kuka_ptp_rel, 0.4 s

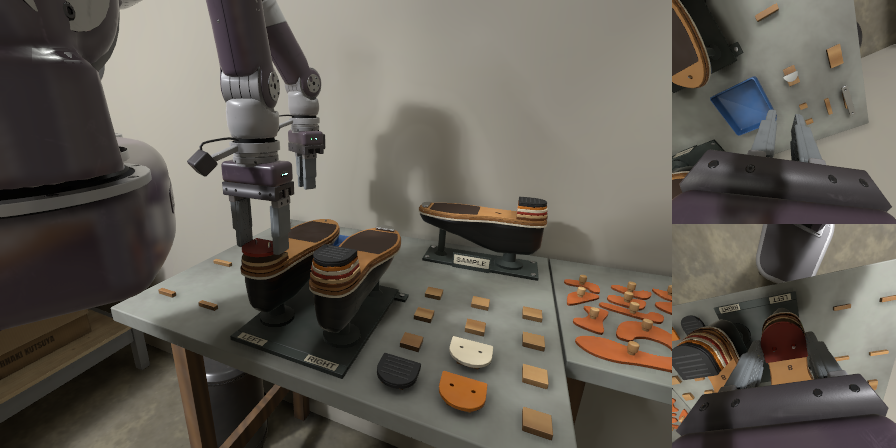R joints -46 24 30 110 1 16 14, 282 44 159, -1 0 -100, -52 85 0, 59. L joints 15 39 22 81 -1 38 -17, 496 304 178, 0 0 -100, 5 100 0, 24. Torso joints 800. Base. Camera 107 -452 359, 50 80 -32, 85 -53 -1

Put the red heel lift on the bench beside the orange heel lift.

R: PTP_REL {A1 5.18, A2 -7.39, A3 -2.95, A4 4.03, A5 -0.27, A6 6.35, A7 -4.89}
R: GRIP(49.1)
L: PTP_REL {A1 -0.05, A2 0.08, A3 -0.03, A4 -0.09, A5 -0.03, A6 0.06, A7 0.07}
